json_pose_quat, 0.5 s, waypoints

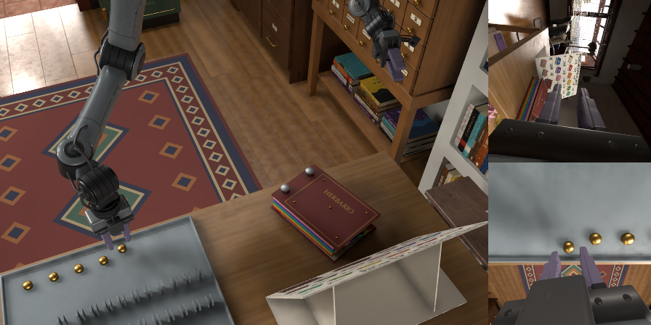R 112 -523 52, 0 0 -100, -34 -94 0, 34. L 430 260 225, 68 -73 -8, -2 -13 99, 29. Base. Camera 801 -876 1081, -43 53 -73, 79 62 -2
{"right": {"position": [0.112, -0.523, 0.052], "rotation": [0.000, -0.985, 0.171, 0.001], "gripper": 0.034}, "left": {"position": [0.430, 0.260, 0.225], "rotation": [0.617, 0.697, 0.236, 0.280], "gripper": 0.029}, "base": [0.000, 0.000, 0.000]}

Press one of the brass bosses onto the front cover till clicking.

{"right": {"position": [0.113, -0.520, 0.021]}, "left": {"rotation": [0.618, 0.696, 0.236, 0.280]}}
